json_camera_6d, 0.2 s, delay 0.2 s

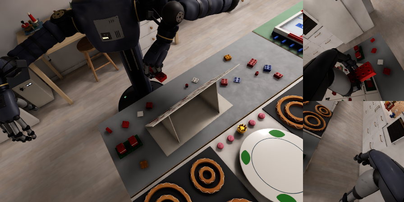R -416 73 598, 17 54 83, 29 78 -56, 96, tips 15 -12 123, 21 106 124, 4 106 125, -13 107 122, -28 104 102. L 16 -121 692, 17 53 83, 73 -63 25, 26, tips 15 -25 124, 24 -66 125, 7 -66 125, -10 -43 56, -22 -42 51. Base. Camera 796, -17 -54 -83
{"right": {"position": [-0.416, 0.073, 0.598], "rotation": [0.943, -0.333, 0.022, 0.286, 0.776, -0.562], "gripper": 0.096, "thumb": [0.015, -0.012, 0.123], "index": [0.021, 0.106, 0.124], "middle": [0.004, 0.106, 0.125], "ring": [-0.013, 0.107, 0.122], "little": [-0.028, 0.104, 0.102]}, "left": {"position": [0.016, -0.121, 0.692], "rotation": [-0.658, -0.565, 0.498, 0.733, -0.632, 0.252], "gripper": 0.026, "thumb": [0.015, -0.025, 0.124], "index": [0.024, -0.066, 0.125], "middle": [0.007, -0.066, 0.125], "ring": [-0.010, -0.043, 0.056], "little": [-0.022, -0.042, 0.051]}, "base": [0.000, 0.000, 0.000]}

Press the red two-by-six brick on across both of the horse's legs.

{"right": {"position": [-0.416, 0.074, 0.598], "rotation": [0.943, -0.333, 0.022, 0.287, 0.776, -0.561], "gripper": 0.096, "thumb": [0.015, -0.012, 0.123], "index": [0.021, 0.106, 0.124], "middle": [0.004, 0.106, 0.125], "ring": [-0.013, 0.107, 0.122], "little": [-0.028, 0.104, 0.102]}, "left": {"position": [-0.028, -0.050, 0.685], "rotation": [-0.849, -0.349, 0.397, 0.501, -0.771, 0.393], "gripper": 0.011, "thumb": [0.017, -0.045, 0.119], "index": [0.022, -0.056, 0.122], "middle": [0.006, -0.057, 0.122], "ring": [-0.010, -0.044, 0.056], "little": [-0.022, -0.042, 0.051]}, "base": [0.000, 0.000, 0.000]}
